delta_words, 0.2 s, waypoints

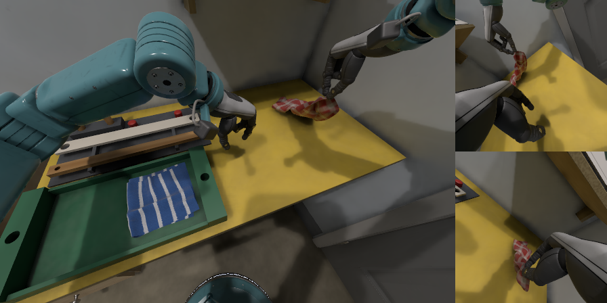R 238 194 327, 6 100 1, -14 0 99, 0, tips 15 40 123, 16 55 124, 6 45 63. L 21 271 247, 0 100 0, -82 -1 -58, 23, tips 15 -20 125, 15 -74 125, 7 -43 74. Base. Head -2 52. Camera 353, 0 79 62, 100 0 0

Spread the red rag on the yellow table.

R left 16 up 40 near 33 cw 2 tipleft 2t500507498i501493498m500500500 L right 0 close 1t500500500i500500500m500500500 B500500500 E500499
